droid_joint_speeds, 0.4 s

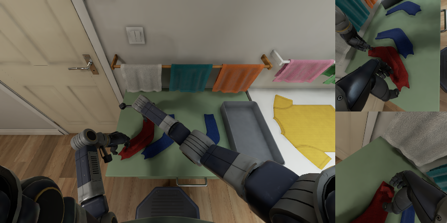R joints -33 49 -21 31 -8 -58 52, 563 129 858, -13 0 -99, 99 1 -13, 58, tips 15 10 124, 21 83 125, 4 83 125, -13 84 122, -28 86 110. L joints 18 -5 5 100 26 -85 -69, 355 243 854, -11 11 -99, -69 71 16, 46, tips 15 -16 124, 21 -77 125, 4 -77 125, -13 -78 122, -28 -80 109. Torso joints 708. Base. Head 0 55. Camera 105 1 1559, 57 0 -82, 0 -100 0

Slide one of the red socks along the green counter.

[-0.06, 0.04, 0.00, -0.30, -0.01, 0.23, 0.08, 0.35, 0.000, 0.000, 0.000, 0.000, 0.000, 0.000, 0.000, 0.000, 0.000, 0.000, 0.000, 0.000, -0.001, 0.007, 0.000, -0.01, -0.01, -0.01, -0.19, -0.01, 0.18, -0.05, 0.52, 0.000, 0.000, 0.000, 0.000, 0.000, 0.000, 0.000, 0.000, 0.000, 0.000, 0.000, 0.000, 0.000, 0.000, 0.000, 0.000, 0.000, 0.000, 0.000, 0.00, 0.00]
